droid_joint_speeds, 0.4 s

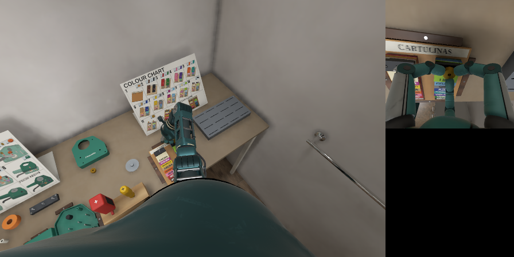R joints -15 30 59 34 -94 86, 510 161 34, 2 -11 -99, 35 -93 11, 20, tips 0 -19 135, 16 9 135, -15 9 135. Torso joints 809. Base. Head 9 57. Camera 100 11 831, 53 8 -84, 15 -99 0

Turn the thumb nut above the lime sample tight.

[-0.10, -0.33, 0.54, -0.54, 0.97, 2.16, 0.97, 0.000, 0.004, -0.002, -0.006, -0.004, -0.003, 0.006, -0.003, -0.001, 0.000, 0.000, 0.000, 0.000, 0.00, 0.00]
